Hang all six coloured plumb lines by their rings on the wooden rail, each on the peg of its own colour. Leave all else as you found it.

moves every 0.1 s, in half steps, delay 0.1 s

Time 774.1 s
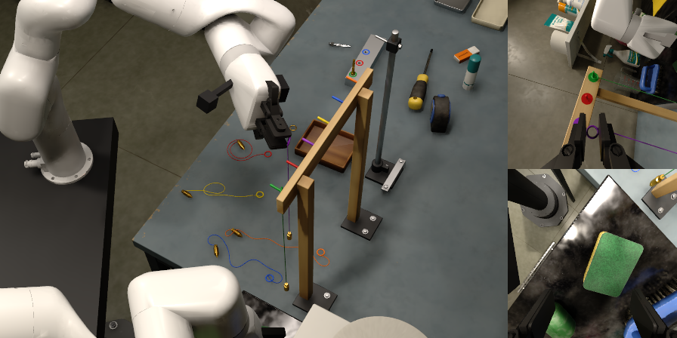C554 R478782356504600505599495514089e375696327 L498724426534497406472595487016e409707496

hold
hold
hold
hold
hold
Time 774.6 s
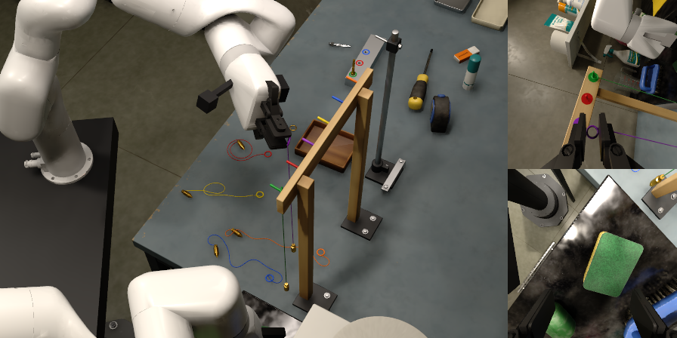C554 R478782356504600505599495514089e375696327 L498724426534497406472595487016e409707496

hold
hold
hold
hold
hold
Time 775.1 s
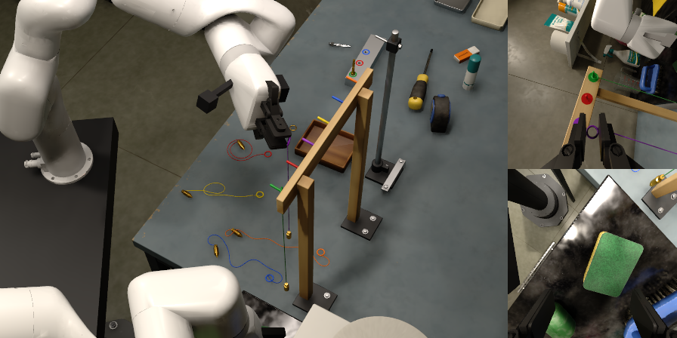C554 R478782356504600505599495514089e375696327 L498724426534497406472595487016e409707496

hold
hold
hold
hold
hold
